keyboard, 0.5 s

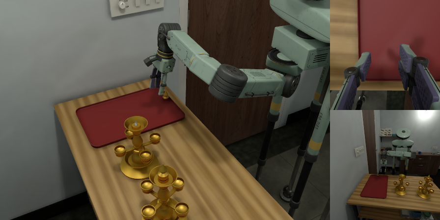R -41 758 1158, -20 98 -5, -48 -6 87, 44. Base. Camera 915, -1 60 80, 100 2 0

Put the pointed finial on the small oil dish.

> d23 f45 w102 i2 q3 l10
